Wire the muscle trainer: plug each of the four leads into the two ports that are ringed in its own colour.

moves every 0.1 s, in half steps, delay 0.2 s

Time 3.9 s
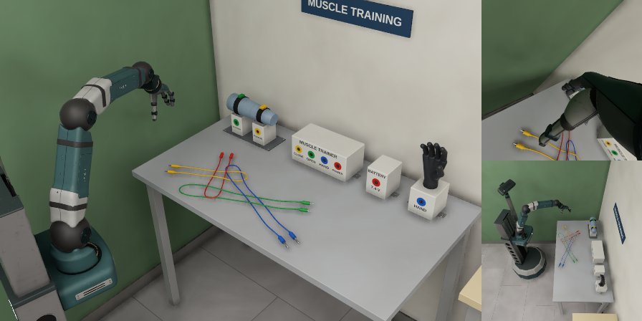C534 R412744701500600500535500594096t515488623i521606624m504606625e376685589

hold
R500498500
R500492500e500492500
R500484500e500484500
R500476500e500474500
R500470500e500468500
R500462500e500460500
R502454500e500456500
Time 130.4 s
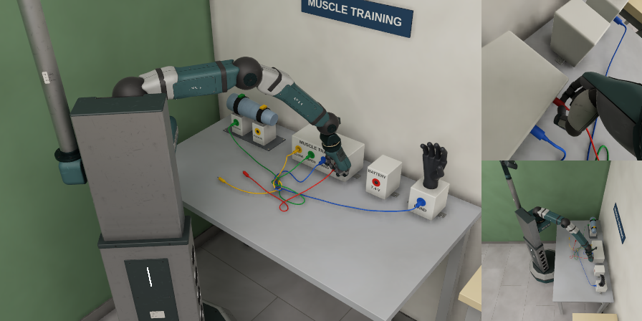C534 R567792661473584547569551448000t515536605i519557608m507545563e495678630

R500496504500498498500
R496498500
R494498497500500500500
R496498496
hold
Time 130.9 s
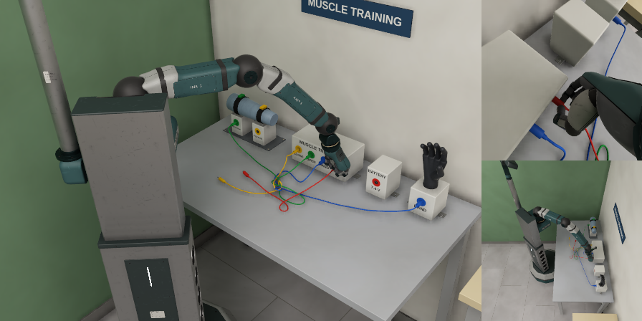C534 R566792661474584547569550448000t516536605i519556608m507545563e494675630

hold
R498500500t502511494i502488493
R500500502t499500500i500499500
Rt500498500i500502500
R498500500t500496500i500504500
Rt500492501i499508499m500499503
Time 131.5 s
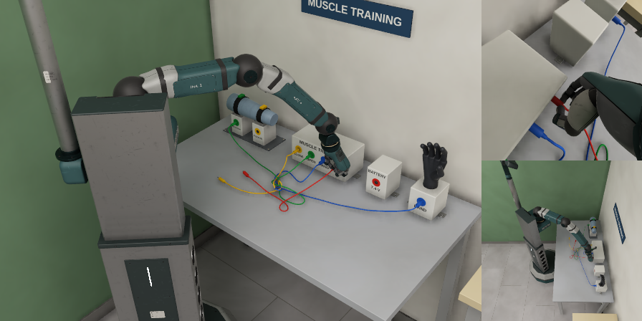C534 R566792661474584547569550448001t516535606i519557609m507545563e495675629

Rt501492502i499508499m500499507
Rt501497500i499505499m500499509
hold
R498496498i500499500m500500505
R489482489t500501500
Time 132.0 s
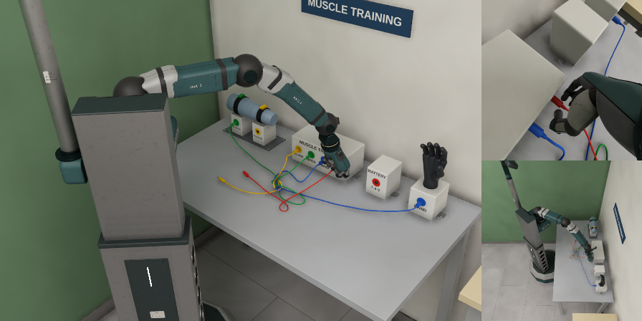C534 R566792660474584547569550448013t517527607i518566607m507543570e495675629

R476466482
R448448483500498498500
R421442489500494496500m500500501
R397450512499488494500
R381466533499480494500
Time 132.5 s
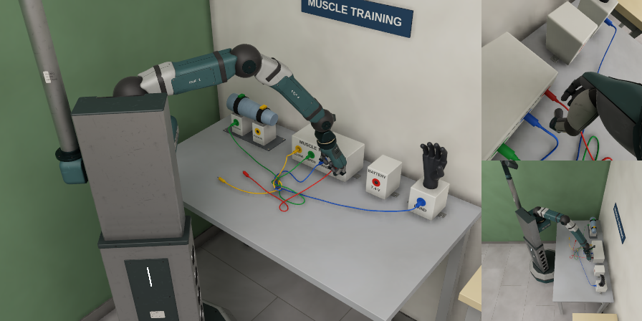C534 R559784657475585547570549449011t517528606i518565608m507543573e492657628

R374478548499476494500
R374482550501474492500
R372484548501472492500
R369486544501470492500
R369494536501470492500
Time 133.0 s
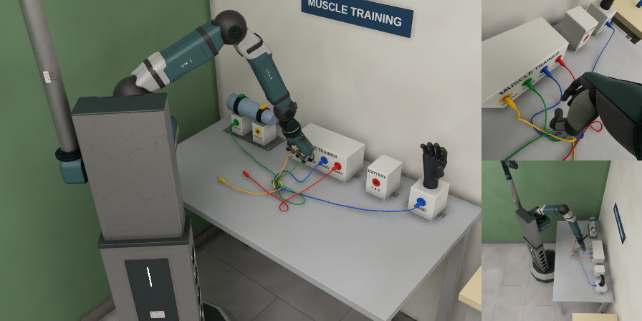C534 R528777666472586542582544464011t517529606i518565608m507543574e481639637

R368504526501472492500
R367514516501472492500
R364522506503472492500
R365530498503472492500
R369534492503470492500
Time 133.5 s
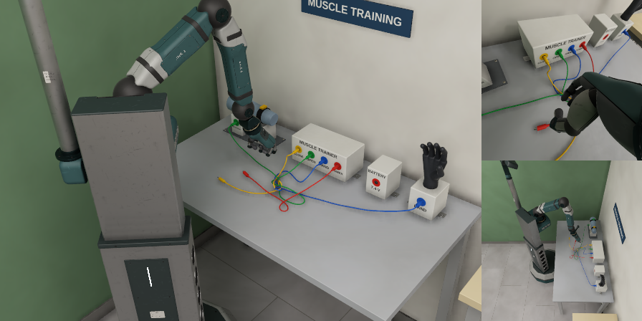C534 R494777672469588536592537488011t517529606i518565608m507543574e472634647

R377534491503470492500
R389532490503472494500
R415524494504478496500
R442516497504484496500
R470508501
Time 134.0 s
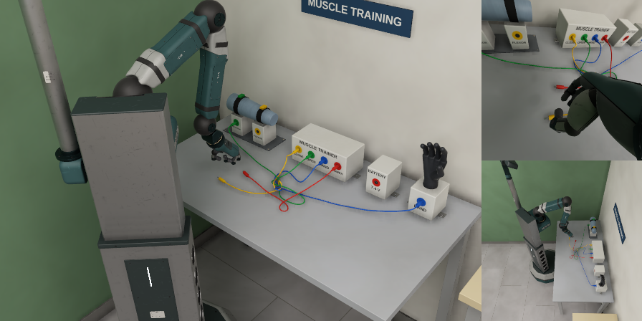C534 R463785669467590530595530513011t517529606i518565608m507543574e467646662

R488502501
hold
hold
hold
hold
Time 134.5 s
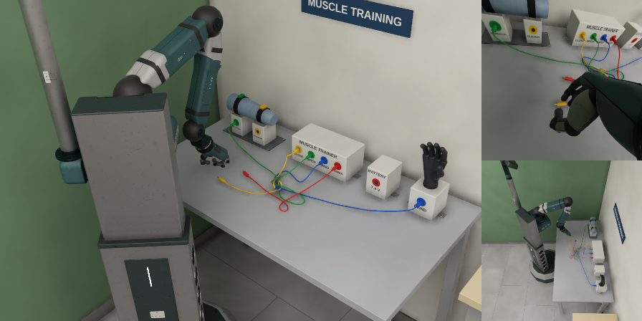C534 R457787669467590530594528518011t517529606i518565608m507543574e465649665

B498500497
B491500487
B482500471
B473501455
R502498496 B466502442
B460502434
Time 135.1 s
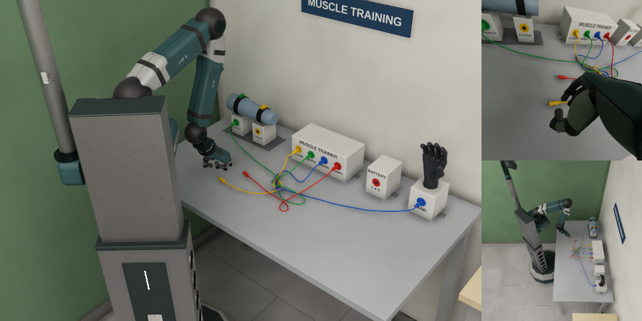C534 R463787659469590532595528511011t517529606i518565608m507543574e471649654

B456503429
B454503425
R500500498 B454503425
B457503431
B461502438
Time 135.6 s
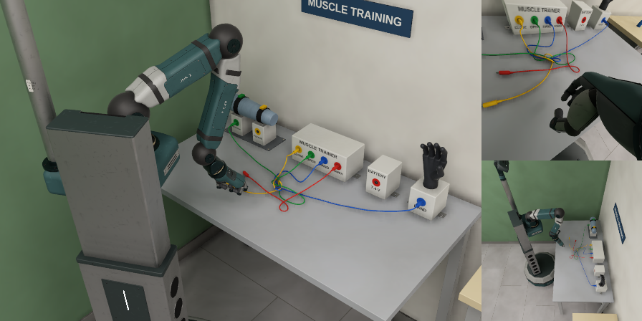C534 R477787621479590539595528487011t517529606i518565608m507543574e483649615

R500500502 B468502450
B476501462
B486501476
B496501490
R500500502 B504501491
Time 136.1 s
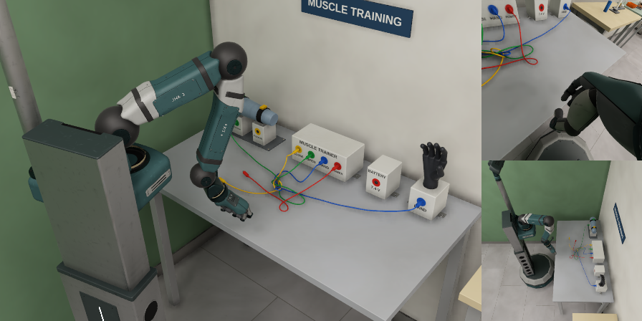C534 R480787594486590542591528471011t517529606i518565608m507543574e485649587

B510500480
B515500464
B520500451
B525499441
B529499431
